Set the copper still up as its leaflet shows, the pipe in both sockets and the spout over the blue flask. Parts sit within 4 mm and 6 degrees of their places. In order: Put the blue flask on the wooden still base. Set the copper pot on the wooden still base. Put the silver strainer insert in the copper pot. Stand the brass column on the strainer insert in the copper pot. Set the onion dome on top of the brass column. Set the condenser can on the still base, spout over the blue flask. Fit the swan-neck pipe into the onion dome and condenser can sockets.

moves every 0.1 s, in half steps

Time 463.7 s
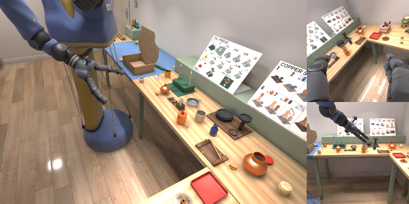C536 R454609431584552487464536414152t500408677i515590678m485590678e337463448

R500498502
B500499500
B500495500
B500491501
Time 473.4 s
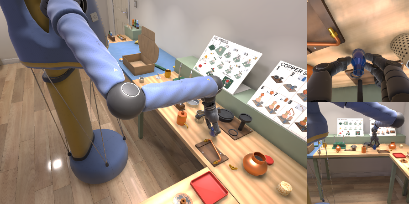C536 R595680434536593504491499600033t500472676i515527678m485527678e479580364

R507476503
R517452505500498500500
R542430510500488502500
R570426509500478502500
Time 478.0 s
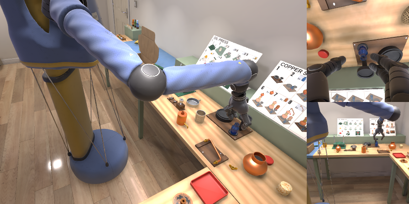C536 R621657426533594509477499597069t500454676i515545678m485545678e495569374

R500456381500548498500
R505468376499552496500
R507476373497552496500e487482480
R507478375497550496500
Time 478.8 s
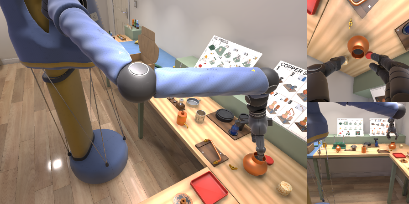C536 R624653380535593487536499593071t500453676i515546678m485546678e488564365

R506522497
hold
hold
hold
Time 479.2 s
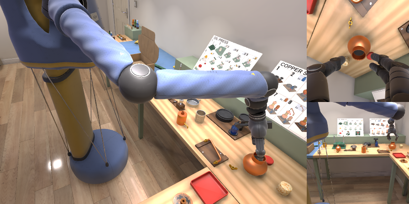C536 R625655379535593486537500593071t500453676i515546678m485546678e488565366

R496496503
hold
hold
R497496507
hold
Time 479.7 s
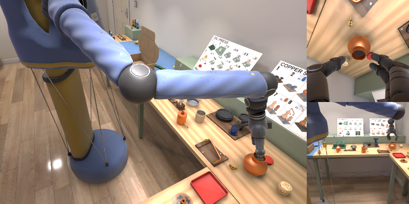C536 R624655380535593486537500593071t500453676i515546678m485546678e488565366

hold
hold
R504514501
R510534500t500503500i500497500m500497500
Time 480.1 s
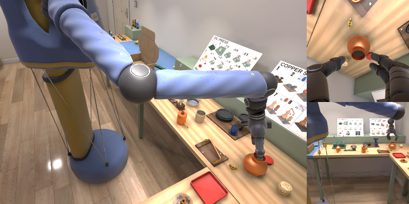C536 R625656380535593486537500593071t500453676i515546678m485546678e488566367

R512546500t500506499i500495499m500495499
R514542498t500503500i500497500m500497500
R510534496t500503500i500497500m500497500
R508522499t500511499i500491499m500491499
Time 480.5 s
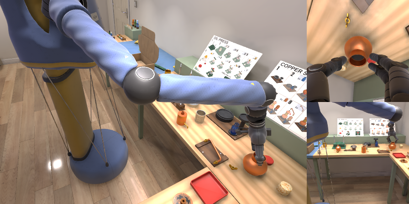C536 R628666379535593486537500593063t500457676i515542678m485542678e491569371

R502508500t500504500i500496500m500497500
Rt500513498i500489498m500489498
Rt500495501i500503501m500503501
Rt500498501i500497501m500501501
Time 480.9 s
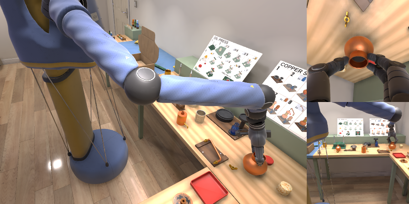C536 R629667379535593486537500593052t500463676i515537678m485537678e491570371

Rt500506499i500495499m500495499
Rt500519496i500486497m500486497
Rt500526492i500481495m500480495
R498496502t500523493
Rt500524493i500480495m500481496
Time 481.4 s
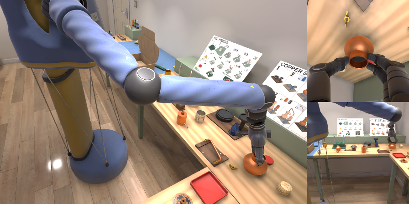C536 R629667379535593486537500593046t500466676i515534678m485535678e491570371

hold
hold
R497474505i500481495
R496450513
R494426541500496500500
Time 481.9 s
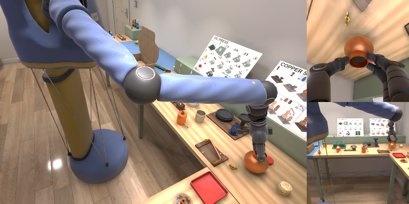C536 R629662380535593486537500593046t500466676i515534678m485535678e491569370

R492418578500492500500
R491414599500490500500e520474511
R492414606500490500500e525474516
R491418609500488500500e530476522
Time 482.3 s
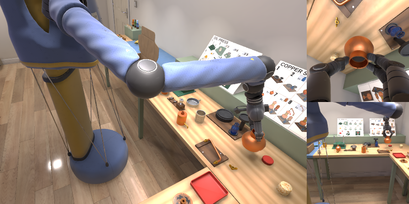C536 R627645400537592488530500595046t500466676i515534678m485535678e493563370

R491424613500488502500e533476527
R492430615500486502500e539448526
R490438619500486502500e543428528
R489450623500486500500e541430530
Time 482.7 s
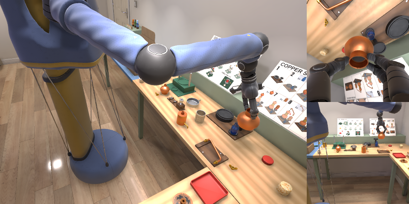C536 R626632424537592492521501598046t500466676i515534678m485535678e500553374

R487462627500486500500e542438538
R488478629500486502500e544454546
R488492629500486502500e543482552
R487510627502486502500e539508555
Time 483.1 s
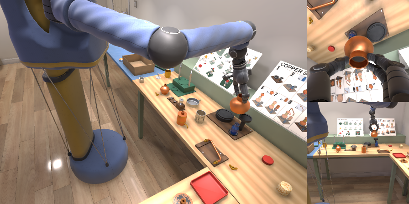C536 R625629451538592495511501599046t500466676i515534678m485535678e509543383

R489524623502486500500e537524559
R488552607500488500500e531536554
R491576584500488500500e521544543
R493588548500490500500
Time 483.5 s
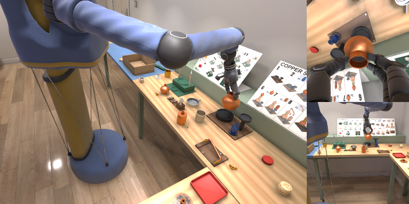C536 R624642471538593499502501600046t500466676i515534678m485535678e516549394

R496586515
R496566499502496498500
R496538499
R498512500
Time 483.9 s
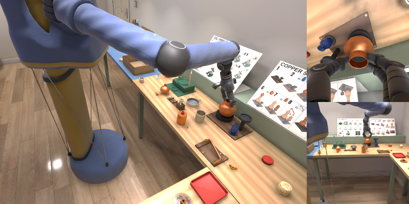C536 R624655471538592500499500600046t500466676i515534678m485535678e515557395

R497500505500500500500
hold
R498494502
hold
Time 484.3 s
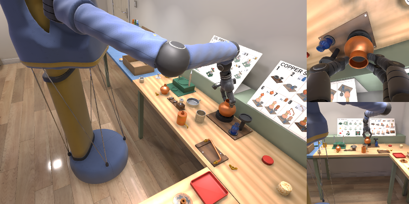C536 R624656472538593500499500600046t500466676i515534678m485535678e515558396

hold
R498494500
R498494498
hold
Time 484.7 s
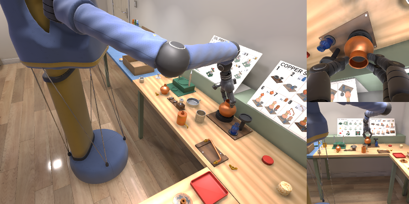C536 R624656471538593500499500600046t500466676i515534678m485535678e515557395

hold
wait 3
R498498502
R498502502
R496506503
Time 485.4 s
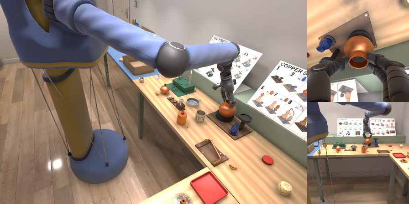C536 R624657471538593500499500600046t500466676i515534678m485535678e515558395

R496506503
R498506500
R498506500
R498494502
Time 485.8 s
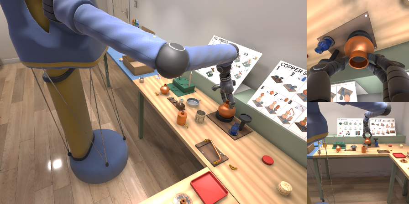C536 R624658472538593500499500600046t500466676i515534678m485535678e515559396

R498490500
hold
hold
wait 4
R496496503
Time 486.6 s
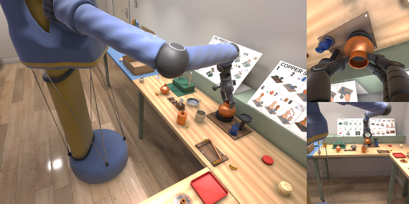C536 R624658471538593500499500600046t500466676i515534678m485535678e515559395

R497498505
R498500502
R498502502
R498502502
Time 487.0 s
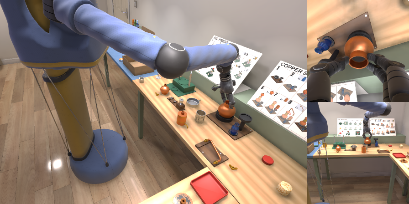C536 R624658472538593500499500600046t500466676i515534678m485535678e515559396

hold
R498502500
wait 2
R498496502
hold
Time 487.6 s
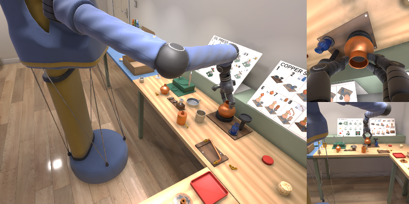C536 R624658472538592500499500600046t500466676i515534678m485535678e515559396

hold
hold
hold
R496494503
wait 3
R498496502t500516496i500488498m500487497
Rt500504499i500497499m500497499
Rt500499500i500501500m500501500
Rt500498500i500502500m500502500
Rt500497500i500503500m500503500
Rt500497500i500503500m500503500
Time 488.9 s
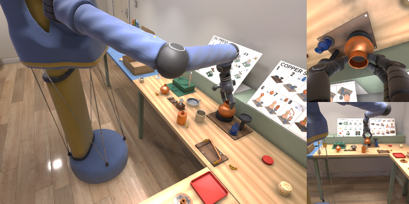C536 R624658472538593500499500600052t500463676i515537678m485537678e515559396

Ri500503500m500503500
Rt500497500m500501500
R496492501t500494500i500504500m500504500
R488476502t500495500i500504500
R477456506t500507500i500494500m500494500
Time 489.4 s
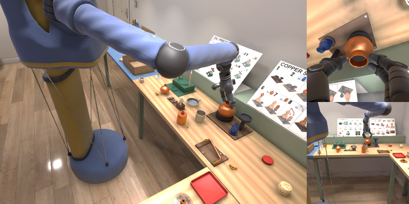C536 R623657472538592500499500600062t500457676i515541678m485541678e514558395

R461434522500492500500t500512500i500488500m500488500
R446426545500486502500t500512500
R432438571500482502500t500510500i500489500m500488500
R423456591501480504500t500505499i500497499m500497499e510486511
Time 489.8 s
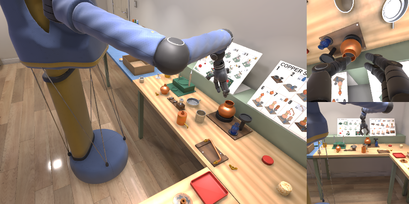C536 R611642483538592504489500599035t500471677i515528678m485528678e514553392

R419468602501478506500t500501500i500499500m500499500e517472520
R419474604503476506500t500503499i500498499m500498499e519458521
R417476604503474506500t500512497i500491498m500490498e518472524
R415480604503472506500t500502501i500497501m500497501e519490531
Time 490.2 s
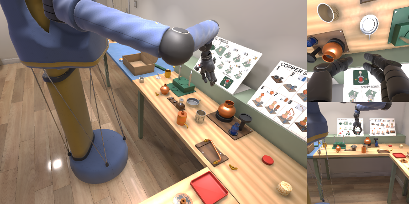C536 R594637504534593512472498596024t500477675i515524677m485523677e517547396

R417482604503472506500t500506498i500495499m500495499e522482535
R417488604503470506500t500495502i500502502m500503502e525468541
R417494604503470506500i500502501m500502501e523480541
R415500604503470506500e521504543
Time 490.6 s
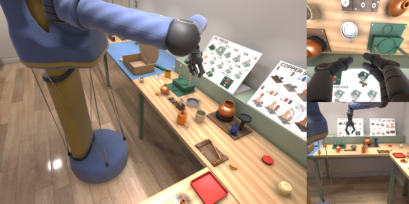C536 R580635523529594519455496589026t500476676i515524678m485524678e523542405

R417506604503470506500m500501500e522514551
R419512604503468506500e520522553
R419516604503468506500e521522555
R419522602503470506500
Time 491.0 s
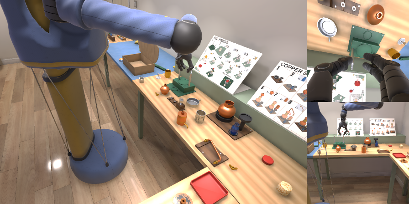C536 R563638545521594526436493577028t500474677i515525678m485525678e528545417

R420530599503470504500
R420532599505470503500
R420538597503472504500
R422540595503474504500e511538573
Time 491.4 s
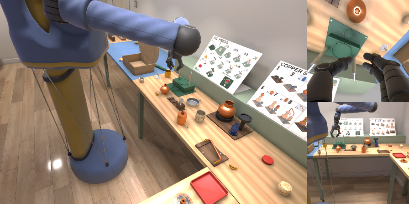C536 R545646569511594532420489559028t500474677i515525678m485525678e532552432

R422542597503474504500e510536575
R424546595503476504500
R426548595503476504500
R425548593503478504500
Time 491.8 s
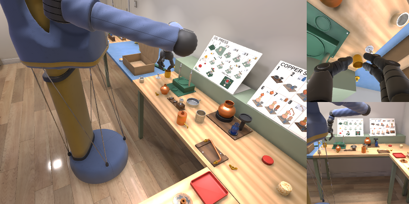C536 R529656589502594534411486544028t500474677i515525678m485525678e534560450

R431548590503482504500
R441550576502486502500
R467548548502490500500
R487538522e494522515
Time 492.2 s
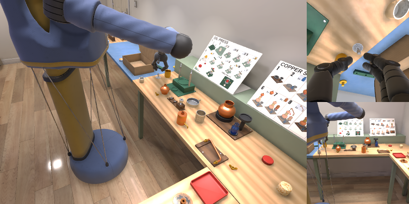C536 R519667602498594535408485536028t500474677i515525678m485525678e533569465

R499518506
R498504500
hold
hold
hold
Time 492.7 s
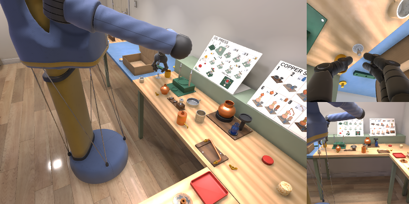C536 R519668603498593536408485536028t500474677i515525678m485525678e533570465

hold
R498500502
R499500504
hold
hold
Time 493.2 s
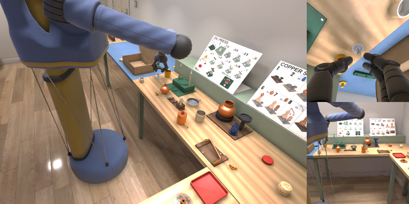C536 R519669603498593536408485536028t500474677i515525678m485525678e533570466

hold
R495512507498498502500
R492526515t500502500i500497500m500497500
R493534517t500503499i500497499m500498499
R494532515t500503500i500496500m500497500
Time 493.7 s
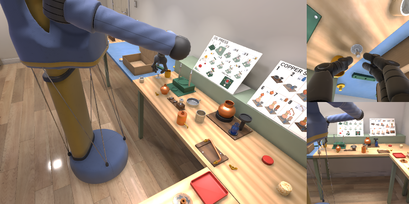C536 R519672605497593535408484535027t500475677i515524678m485524678e532573469

R498526510t500501500i500499500m500499500
R497518509t500503499i500497499m500497499
R497508507t500500501i500499500m500501500
R499502504t500503499i500497499m500498499
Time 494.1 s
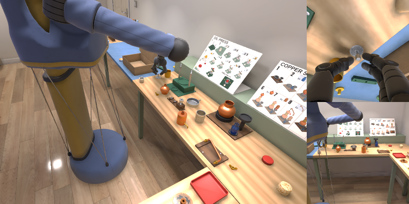C536 R518678607497594535408484535021t500478676i515521678m485521677e531576470

Rt500502501i500498501m500498501
Rt500505500i500496500m500497500
Ri500496501m500497501
Rt500505500i500495500m500496500
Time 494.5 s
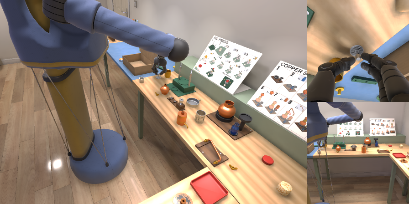C536 R519678607497593535408484535015t500482677i515518678m485519678e531576470

Rt500505500i500495500m500496500
Rt500505500i500494500m500495500
Rt500499500i500499500m500495500
Rm500496500
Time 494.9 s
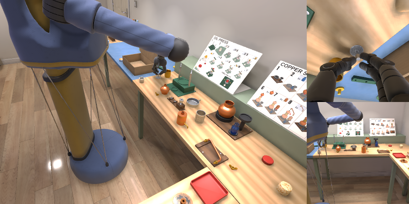C536 R519678607497593535408484535008t500484677i515515679m485514678e531576470

Ri500500499m500495500
Rm500495500
Rm500495500
Rt500502499i500498499m500500499
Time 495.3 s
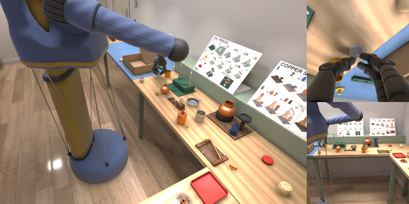C536 R519678607497593535408484535007t500482677i515515678m485509678e531576470

Rt500505498i500495499m500499499
Rt500508497i500493498m500498498
Rt500508497m500496498
Ri500493498
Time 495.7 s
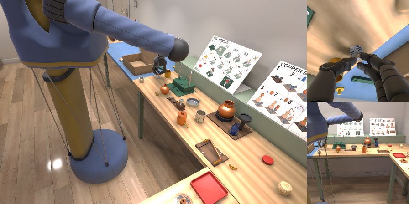C536 R518678607497593535408484535003t500485676i515515678m485506676e531576470

Rt500506498i500493497
Ri500492497m500499500
hold
hold
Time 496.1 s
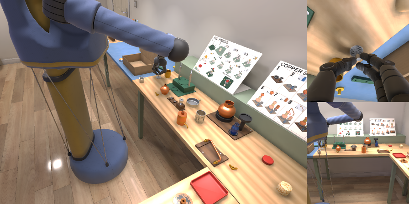C536 R519678607497593535408484535002t500486676i515514678m485505676e531576470

R500478498
R502456490500502500500
R520448458500508500500
R539454423500514500500
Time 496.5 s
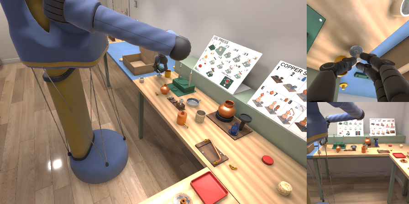C536 R522670601499593535409484539002t500486676i515514678m485505676e532572466

R553458399500520502500e504470394
R554462394500522502500e499468391
R554464394500524502500
R553464397500526500500
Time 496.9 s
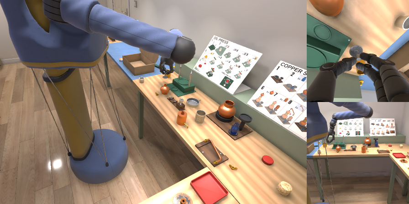C536 R533662578504593536417483553002t500486676i515514678m485505676e531566443

R553466399498526500500
R555464398498528502500
R557466398500530502500e476474400
R559468398500530500500e473474405
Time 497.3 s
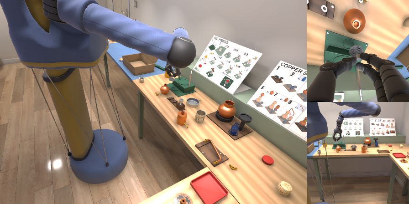C536 R545655556510593535430482569002t500486676i515514678m485505676e527561421

R563468399500530500500e472472413
R566468403500530502500
R568470406500532502500
R573470408498532500500
